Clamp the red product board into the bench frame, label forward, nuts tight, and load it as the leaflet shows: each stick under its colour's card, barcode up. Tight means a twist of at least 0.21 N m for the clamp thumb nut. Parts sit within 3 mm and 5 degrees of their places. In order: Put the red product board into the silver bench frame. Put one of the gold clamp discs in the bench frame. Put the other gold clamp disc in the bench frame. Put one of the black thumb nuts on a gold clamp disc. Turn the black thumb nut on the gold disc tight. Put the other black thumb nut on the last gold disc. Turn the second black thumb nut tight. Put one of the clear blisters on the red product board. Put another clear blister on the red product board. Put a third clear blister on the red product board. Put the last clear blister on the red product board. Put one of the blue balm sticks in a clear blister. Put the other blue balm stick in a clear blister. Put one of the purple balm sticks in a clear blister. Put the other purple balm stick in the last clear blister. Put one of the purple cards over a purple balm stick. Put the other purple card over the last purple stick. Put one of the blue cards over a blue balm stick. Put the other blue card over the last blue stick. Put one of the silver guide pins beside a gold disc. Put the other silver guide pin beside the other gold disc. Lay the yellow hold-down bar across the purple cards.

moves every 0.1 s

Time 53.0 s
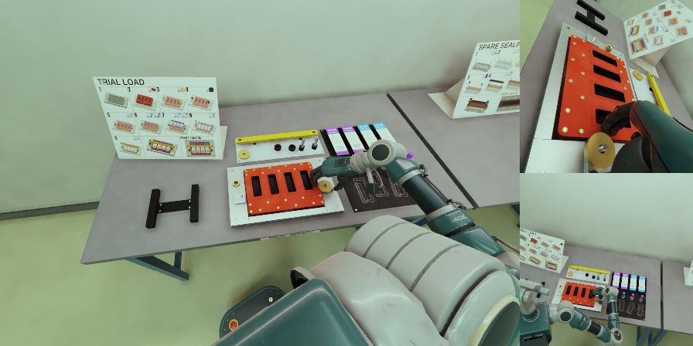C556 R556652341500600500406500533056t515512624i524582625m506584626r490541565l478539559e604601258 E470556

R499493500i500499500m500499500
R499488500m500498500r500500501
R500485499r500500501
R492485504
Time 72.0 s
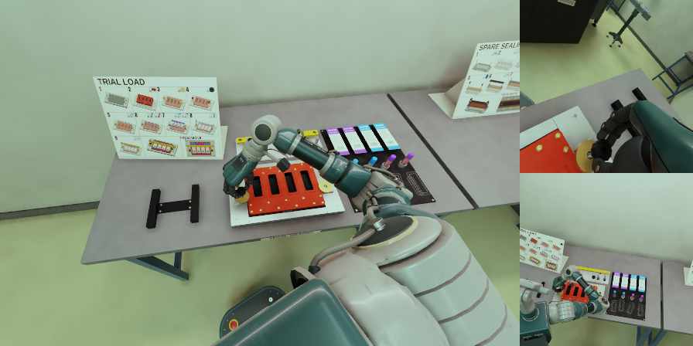C556 R485643330500600500417501444022t515528624i524564625m506564626r490542556l478542551e571610306 E470556

hold
R499506499
R499512499
R500513499
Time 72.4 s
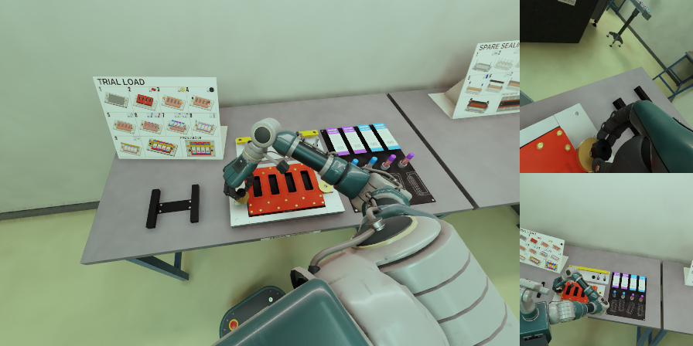C556 R485647330500600500417500444022t515528624i524564625m506564626r490542556l478542551e571610305 E470556

R500509499500504500500
R500505499500522500500
R500501499501541500500
R500500499501550500500
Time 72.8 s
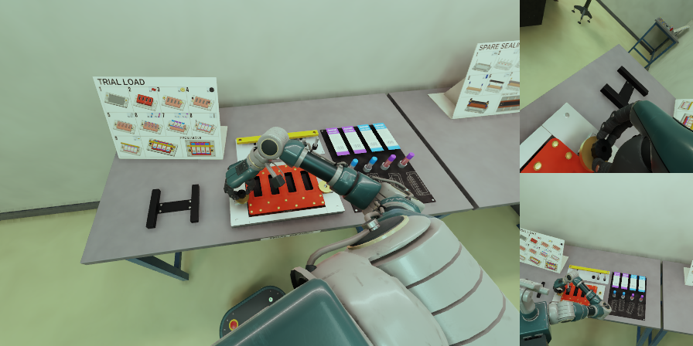C556 R485648331500600500402501482022t515528624i524564625m507564626r490542556l478542551e576612299 E470556

R500501499500551500500e514513465
R500501499500552500500
R500500499500549500500
R500500499501531500500
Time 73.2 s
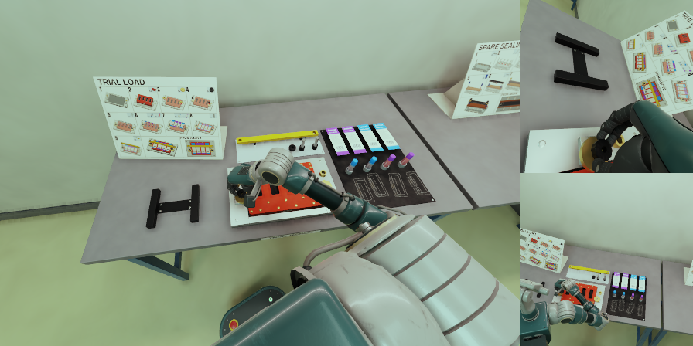C556 R485649331499600500414500551022t514528624i524564625m507564626r490542556l478542551e578619285 E470556

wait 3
Rt501510498i499495499m500495498
Rt499500500i500499500m500499500
Rt500499500i500501500m500501500
Rt500499500i500502500m500502500
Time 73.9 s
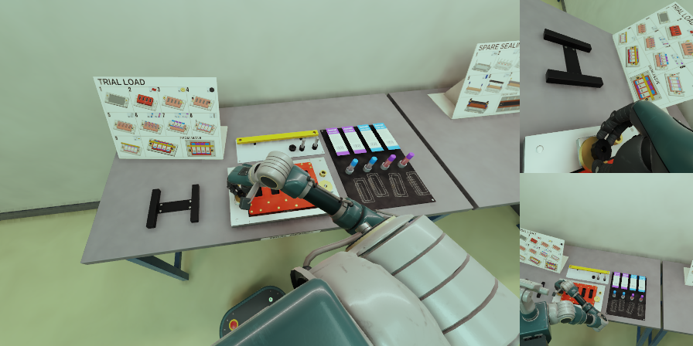C556 R485649331500600501416500554026t515526624i525566626m507566626r490542556l478542551e577621282 E470556

Rt500498500i500502500m500502500
Rt500498500i500503500m500503500
Rt500492500i499509500m500509500r500500503l500498503
R499499499t500487500i499514499m500514499r500499504l500499503
Rm500513499r500498508l501498505
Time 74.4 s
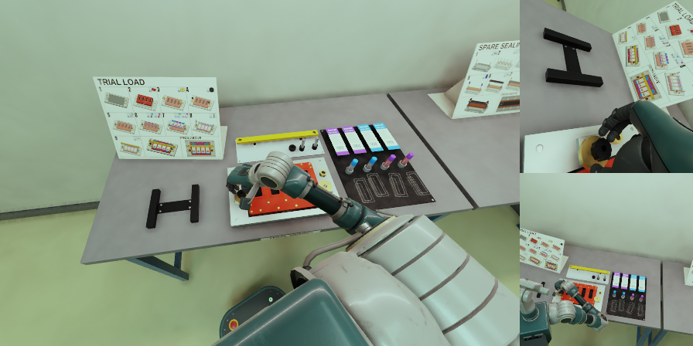C556 R485649331500600501416500554042t514518624i524575626m507575626r490541559l478541553e577621282 E470556

Ri500507500l501500503
Rt501497500l500500503
Rr500500502l500500502
hold
Rr500500501l500500501
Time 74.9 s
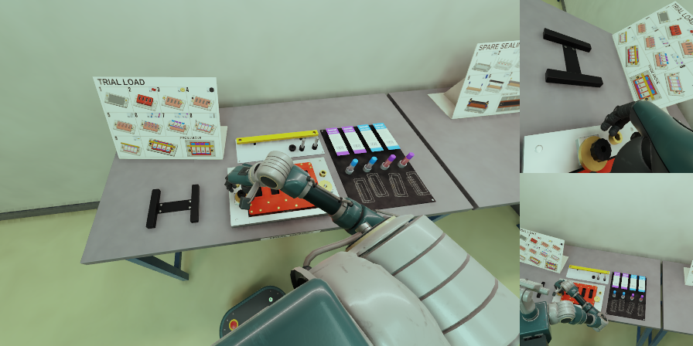C556 R485649331500600501416500554057t515511624i524582625m507583625r490540565l478540557e577621282 E470556

R492500500l500500501
R479501502500498500500
R474501503500497500500
R480500502500497500500
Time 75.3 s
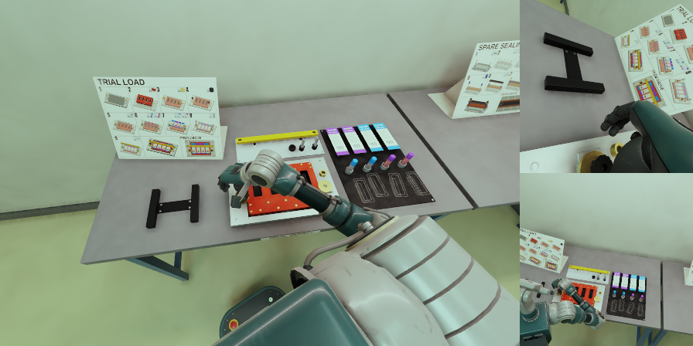C556 R479649332500600500415500552063t515505624i524582625m507583625r490540566l478540558e570623285 E470556

R486499503500497500500t500507500
R490499506501497500500t498512500l501499501
R494499510501497500500t496514500
R498499512501497500500t493515500
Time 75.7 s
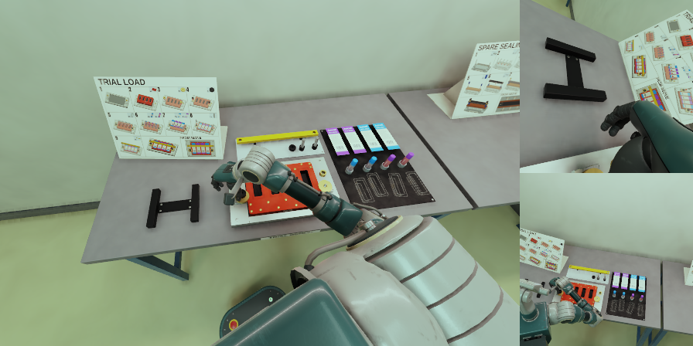C556 R474649334500600500413500549060t522508624i524582625m507583625r490540566l479539559e566624289 E470556

R503500513500496500500t490511500
R509500511501496500500t487507500
R512501506501496500500t488500500e510496500
R513501499500496500500t492494500
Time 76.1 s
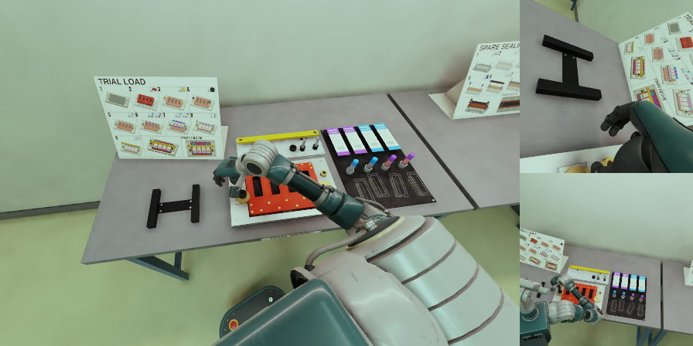C556 R476649338500600500410500544044t513523624i524582625m507583625r490540566l479539559e569622290 E470556

R511501494500496500500t495491500
R509500490500497500500t500490500
R505500487500497500500t503489501
R501500485500497500500t506489501
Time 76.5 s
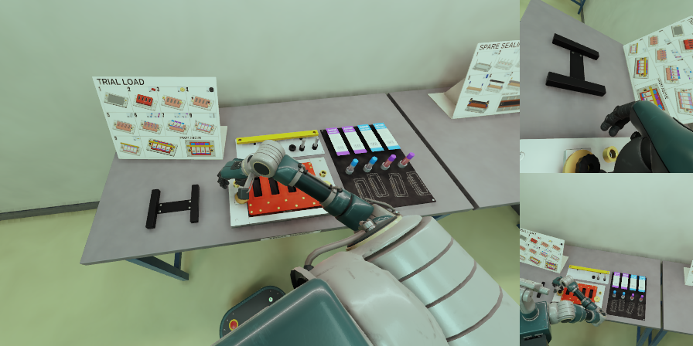C556 R480649335500600500408500540052t505516623i524582625m507583625r490540566l479539559e573620289 E470556

R496500485500497500500t509491501
R492500487500497500500t512496501
R488500491500497500500t513501501
R486499495500497500500t511506501
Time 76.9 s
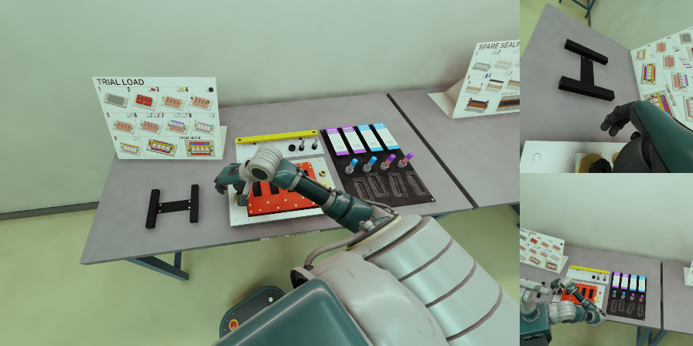C556 R477649331501600500406500535067t513501624i524582625m507583625r490540566l479539559e571621289 E470556

R487499501500497501500t507510500
R490499505500497501500t502513500
R494499508500497500500t498513500
R498500510500497500500t495511500
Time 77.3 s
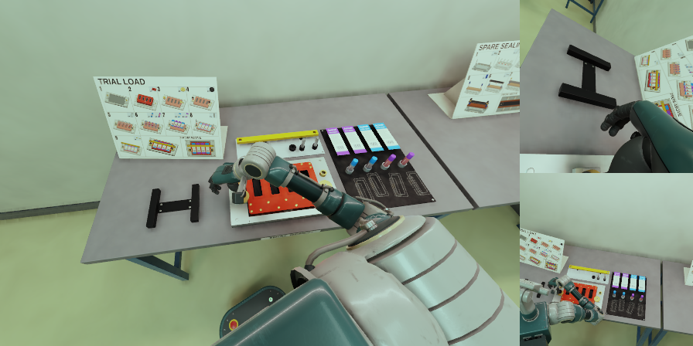C556 R474649332500600500405500531058t525509624i524582625m507583625r490540566l479539559e568622292 E470556

R503500511501497500500
R508500510501497500500t491503500
R511500507501497500500t489498501
R513501502500496500500t487492501
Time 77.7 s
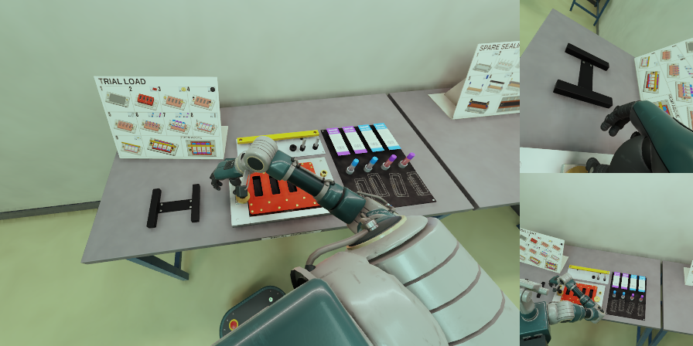C556 R475649336500600500404500527042t521525623i524582625m507583625r490540566l479539559e570620294 E470556

R514502495500496500500t488487501
R512502490500496500500t493482501
R508502486500497499500t499480501
R502501484500497500500t505483501
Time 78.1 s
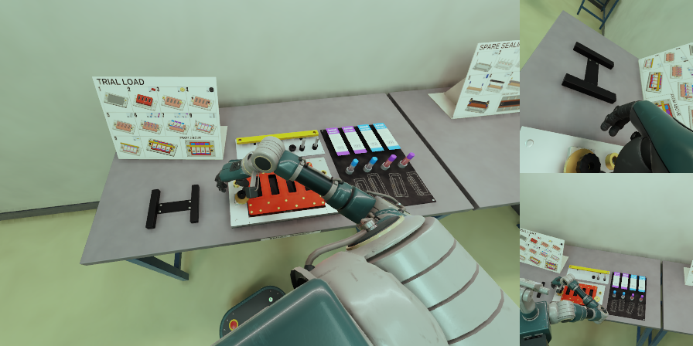C556 R479649333500600500402500522055t505513623i524582625m507583625r490540566l479539559e574618292 E470556

R496500485500497500500t508490500
R492500488500497500500t509497500
R490500493500497500500t507502500
R488500496500497500500t506506501
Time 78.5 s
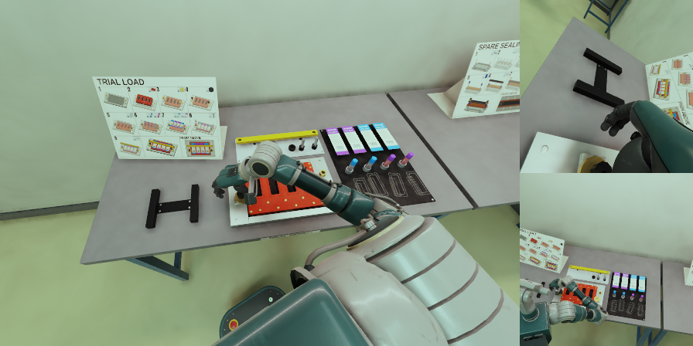C556 R477649329500600500401500517067t514500624i524582625m507583625r490540566l479539559e573618293 E470556

R488499500500497500500t503508501
R489499505500497500500t500511501
R493500509500497501500t497514500
R497500512501497501500t493516500
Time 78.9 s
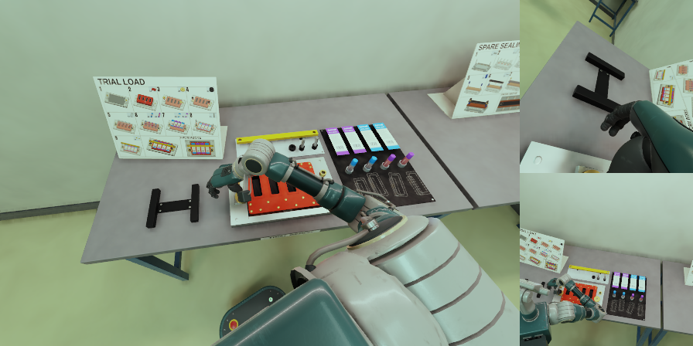C556 R473649330500600499401500513063t525504624i524582625m507583625r490540566l479539559e569619296 E470556

R502500513501496500500t491513500
R506500512501496500500t486511500
R510501510501496500500t483504500
R513501504501496500500t484495500
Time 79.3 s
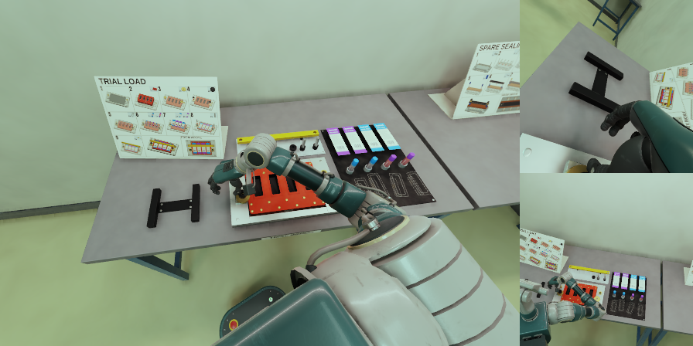C556 R475649334500600500400500508042t518525623i524582625m507583625r490540566l479539559e570617298 E470556

R514501497500496500500t489489500
R512501490500496500500t494486500
R507501487500497500500t500485501
R502501486500497500500t504487501
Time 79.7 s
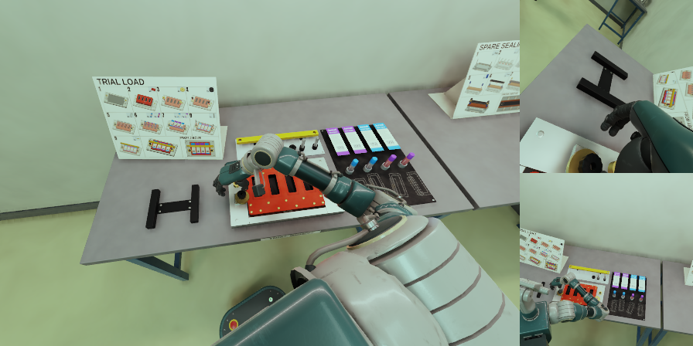C556 R479649332500600501400500503053t503514623i524582625m507583625r490540566l479539559e574615296 E470556

R498500485500497500500t508491501
R494500486500497500500t512497501
R490500490500497500500t514502502
R486500494499497500500t514507502
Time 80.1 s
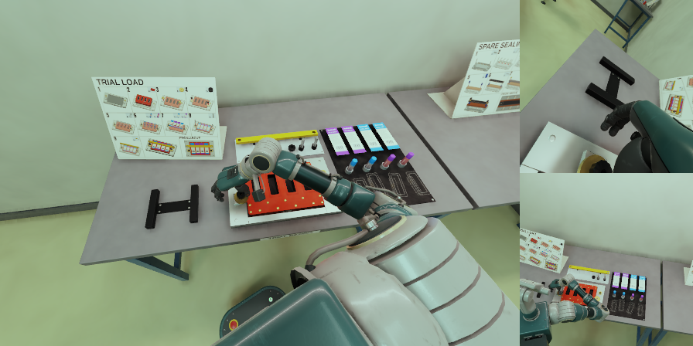C556 R477650328500600501400500498068t510499624i524582625m507583625r490540566l479539559e573616296 E470556

R485500498499497500500t510511501
R488500504500497500500t504515500
R493499509501497501500t498516500
R498500511501497501500t496512500
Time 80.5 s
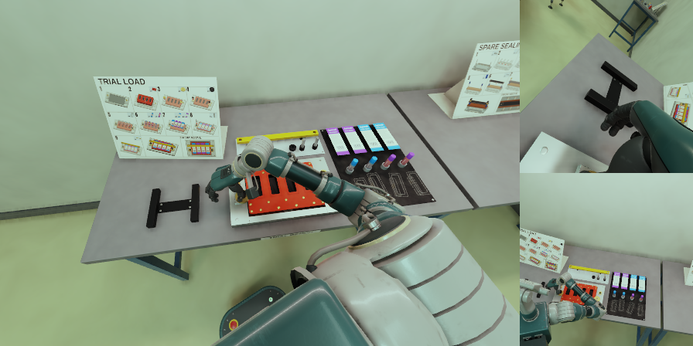C556 R473650329500600500400500494058t528509624i524582625m507583625r490540566l479539559e569617299 E470556

R502500511501497500500t490509500
R507500510500497500500t488502500
R511501507500496500500t489496500
R513501503501496500500t488490501
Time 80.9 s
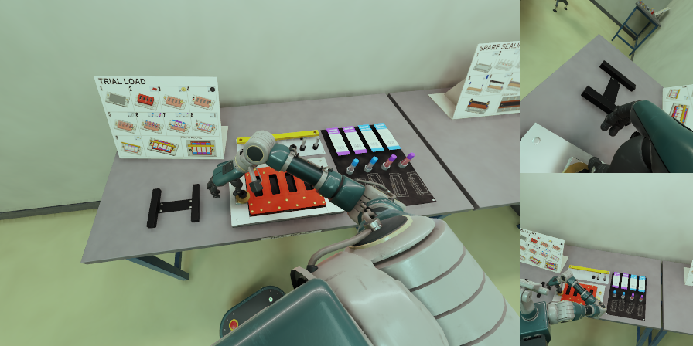C556 R475649332499600500401499489041t519527623i524582625m507583625r490540566l479539559e570615301 E470556

R514502497501497499500t491484501e510498496
R514502492500497499500t495480502e510499494
R510502487499497500500t502479501
R504501484499497500500t507484501
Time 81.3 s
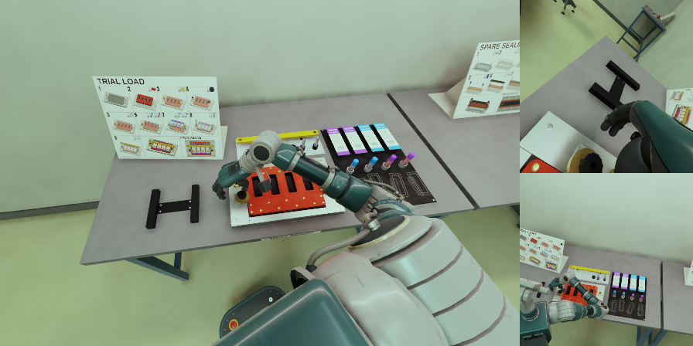C556 R479649330500600500401500484057t504510623i524582625m507583625r490540566l479539559e573614298 E470556

R498500485500497500500t511492501
R494500487500497500500t511499501
R490500491500497500500t509503501
R488500495500497500500t506507501
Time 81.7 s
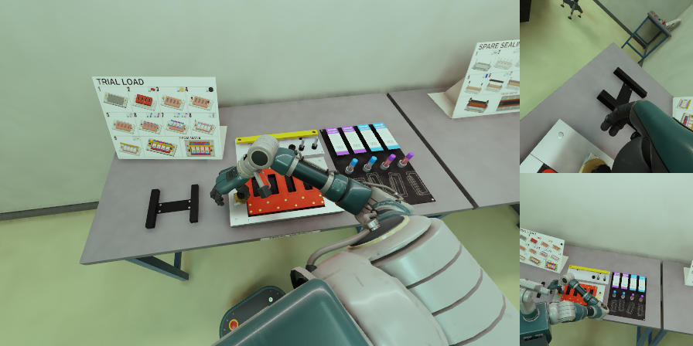C556 R477650326500600500402500479069t516499624i524582625m507583625r490540566l479539559e572615298 E470556

R488500500500497500500t502510501
R489499504500497500500t498514500
R492499508500497500500t495516500
R496499511501496501500t490516500
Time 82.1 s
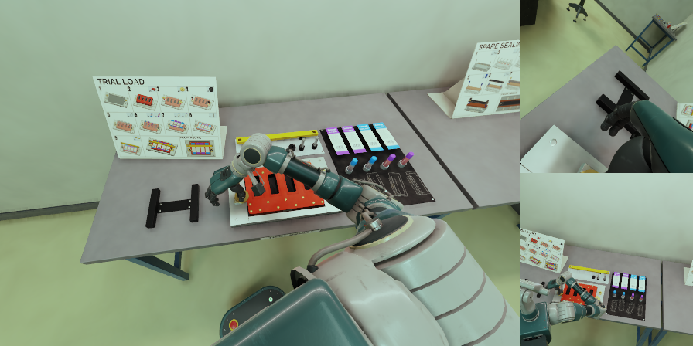C556 R474650327501600500403501476063t528505624i524582625m507583625r490540566l479539559e567616301 E470556

R500499512501496501500t487514500
R504499513501496501500t483513500
R506500513501496501500t478512500
R509500512501496500500t475508499
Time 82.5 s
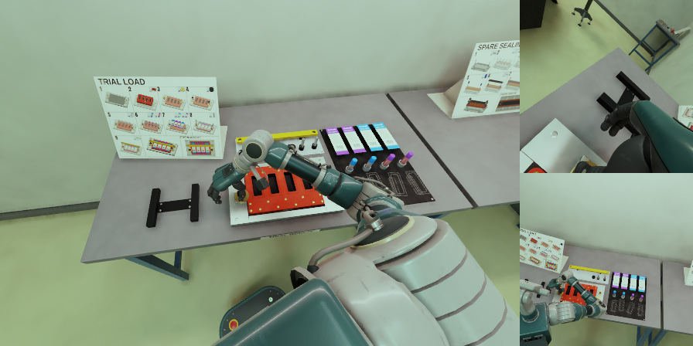C556 R476650329500600499404500471052t534516623i524582625m507583625r490540566l479539559e568615303 E470556

R516500511502496500500t472504499
R525500509502495500500t470499499
R525499508t469491500
R513499508t472488500
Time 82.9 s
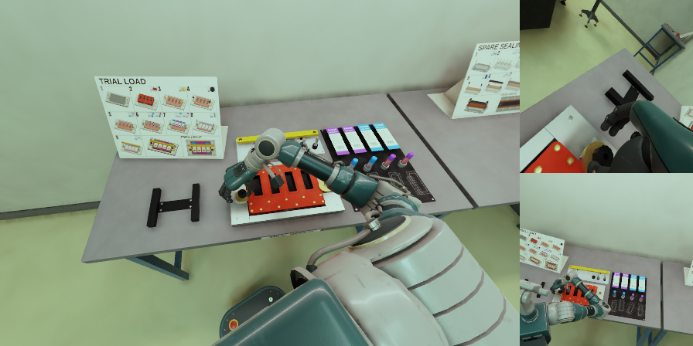C556 R485649331500600501405500467048t510520623i524582625m507583625r490540566l479539559e576611302 E470556

Rt493492500
R498499498500499500500t509494502
Rt513497502
Rt511499501
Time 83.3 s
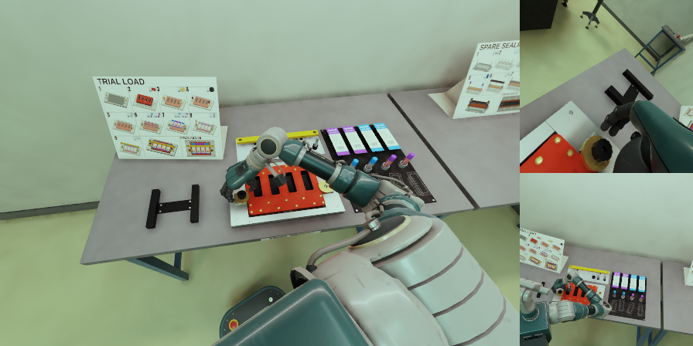C556 R485649330500600500406500466056t510512624i524582625m507583625r490540566l479539559e577611301 E470556

hold
Rt502500500
R501500499
hold
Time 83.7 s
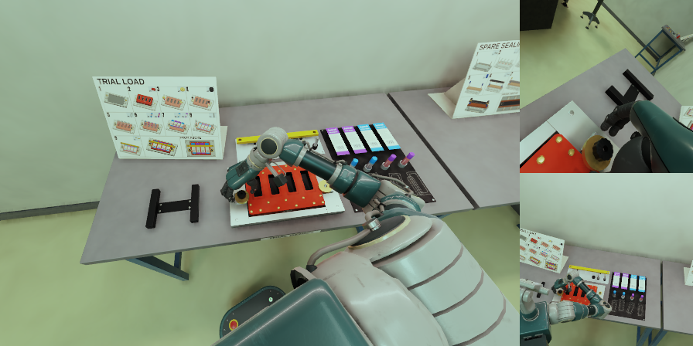C556 R486650330500600500406500466056t515512625i524582625m507583625r490540566l479539559e577611300 E470556

hold
hold
R488500491
R477500483
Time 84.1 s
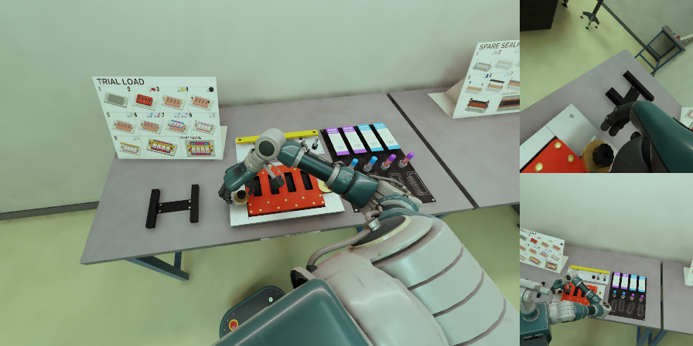C556 R482650328500600500406500466056t515512625i524582625m507583625r490540566l479539559e575611300 E470556

R479500484
R487500489
R488499493t500509500
R486499497t499512500
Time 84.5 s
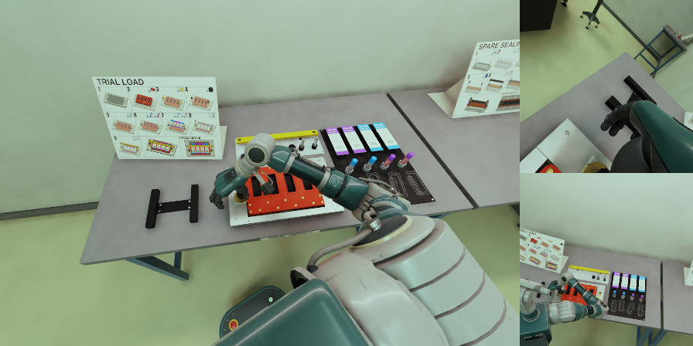C556 R477650324501600500406501466066t520502624i524582625m507583625r490540566l479539559e570614301 E470556

R487499503t496514500
R489499508t492516500
R494500512t489512499
R498500514t488510499
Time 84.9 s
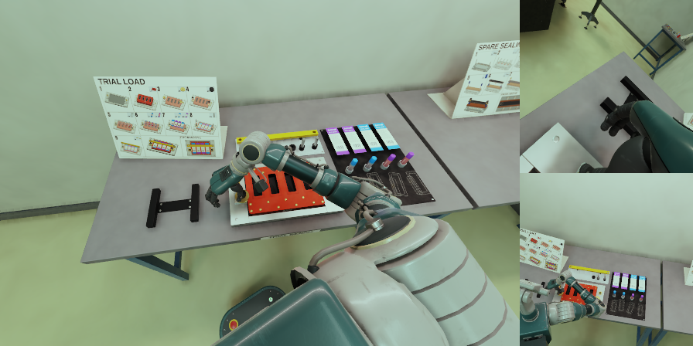C556 R474650327501600499406500467052t528516624i524582625m507583625r490540566l479539559e567615303 E470556

R502500515t486505499
R506500515t481502500
R510501513t479496500
R516503508t479488501
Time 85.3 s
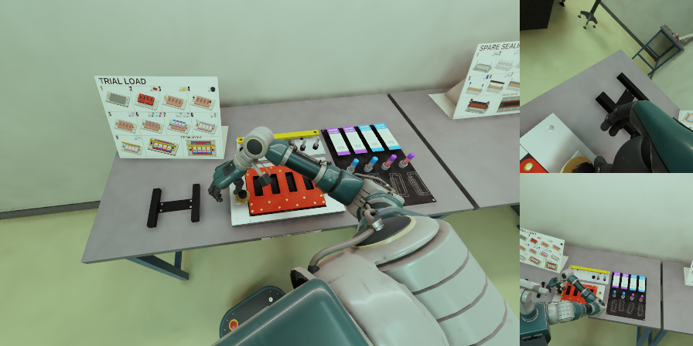C556 R477649331500600501406500467040t510528622i524582625m507583625r490540566l479539559e569614304 E470556

R526503502t487482501
R530500496t495484501
R519498495t507492501
R505499497t512498501
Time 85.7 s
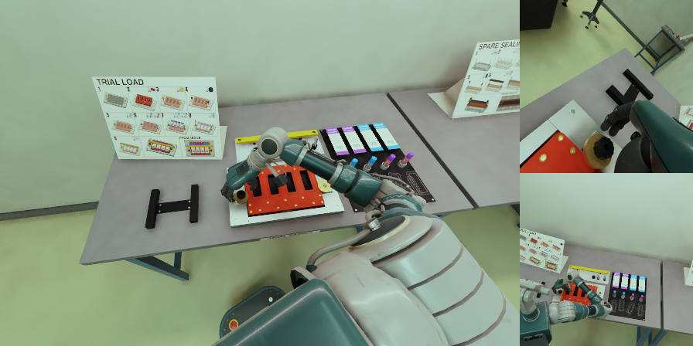C556 R486650330500600500406500466058t506510624i524582625m507583625r490540566l479539559e576610301 E470556

Rt511501501
Rt506503500i500497500m500498500
R500499499t502508500i500492500m500492500
Rt501512500i500488500m500488500
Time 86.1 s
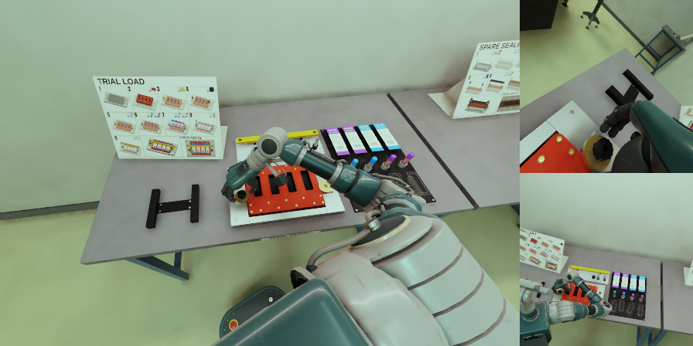C556 R486649330500600500406500466047t515515624i524577626m507578625r490540566l479539559e577610301 E470556

Rt500512500i500488500m500488500
Rt500510500i500487500m500489500
Rt500509500i500489500m500489500
Rt500510500i499499500m500501500
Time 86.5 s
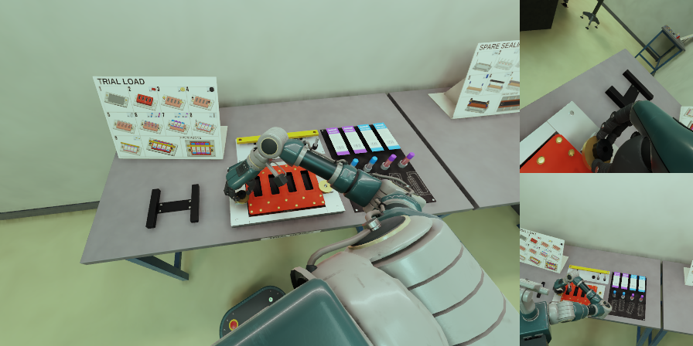C556 R486649330500600500406500466024t515527625i525565626m507567626r490540566l479539559e577610301 E470556

Rt501508498i498495498m499496498r500501499
Rt503524490i497487494m499488494r500501498l500500498
Rt505536482i497477491m499479490r500500497l501500497
R499500499500503500500t505536482i497477491m499479490r500500497
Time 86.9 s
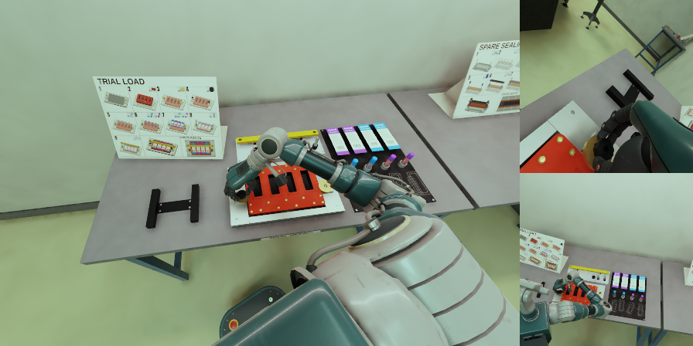C556 R486650330500600500406500466021t515530623i524564625m506567624r490540563l479539557e577610301 E470556

R500499499500519500500t505538482i496476491m499478491r500500497l501501497e508504486
R500499499500537500500i496477491r500500497
R500499500501545500500r500500497l500500498
R500499502501546500500i497480492m499477490r500501497l500500498e503517468
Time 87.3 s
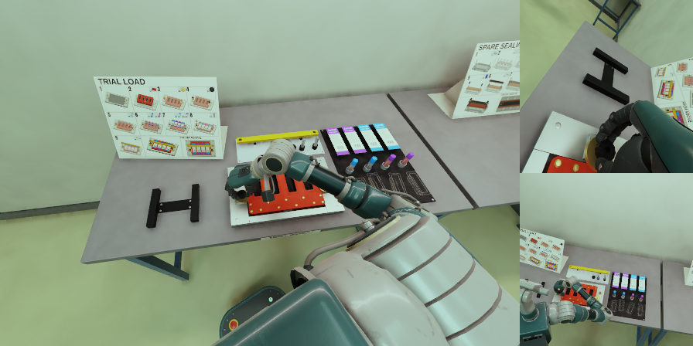C556 R486650330500600500402500518019t511530623i525560625m508568625r490540560l479540554e581613293 E470556

R501499503501541499500
R501499503501534499500t511536483i496484494r500501498l500501498
R502499504501528499500t514534484i497485494r500501498l500501498
R503499504501524499500t516533486i497487495m494477490
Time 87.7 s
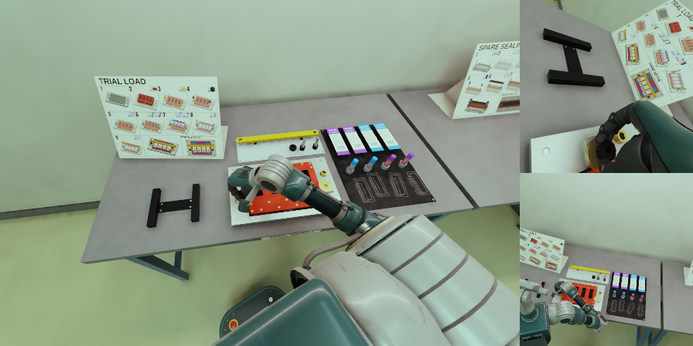C556 R486650330499600500420500560017t506531623i525558624m511568626r490541557l478541552e578622281 E470556

R503499504501521499500t517531486i496489495m494479490r500501499l500501499
R503499504501519499500t518529488i496490496m495479491r500501499
R503499503500516499500
R502499501500514499500t516531487i496484494
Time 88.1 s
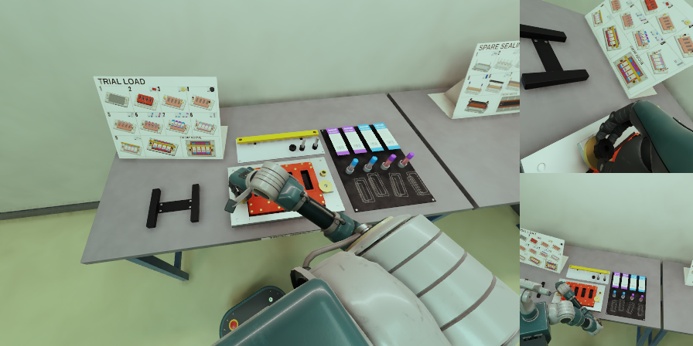C556 R486650330499600499437500577019t509530623i526562625m505567625r490542556l478542551e572627275 E470556

R502499501501513499500t517531486i495482493m500479491r499501499
R503499501501512499500
R503499501500511499500
R503499501500511499500
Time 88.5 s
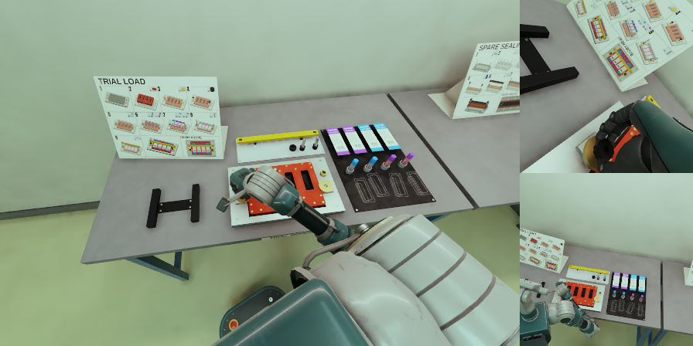C556 R486650330499600500447500585019t509530623i525562625m507567625r489543556l478542551e568630272 E470556

R503499501501512499500t519532486
R503499500501512498500
R503499500500511498500
R504499501500510499500t511530486i496483493m498478490
